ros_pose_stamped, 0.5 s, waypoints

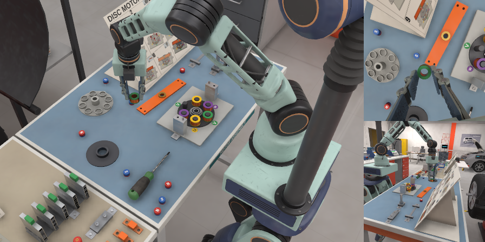R 519 22 96, 10 -12 -99, -82 -57 -1, 33. Base. Camera -149 731 1039, 37 -55 -75, -82 -57 1
pose: {position: {x: 0.5192, y: 0.0218, z: 0.0962}, orientation: {x: 0.882, y: -0.465, z: 0.070, w: 0.030}}
gripper: {position: 0.0326}
base: {forward: 0.0000, left: 0.0000, turn_left: 0.000}

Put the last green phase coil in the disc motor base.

pose: {position: {x: 0.4182, y: -0.0642, z: 0.0918}, orientation: {x: 0.790, y: -0.608, z: 0.057, w: 0.044}}
gripper: {position: 0.0248}
base: {forward: -0.0001, left: -0.0002, turn_left: 0.000}
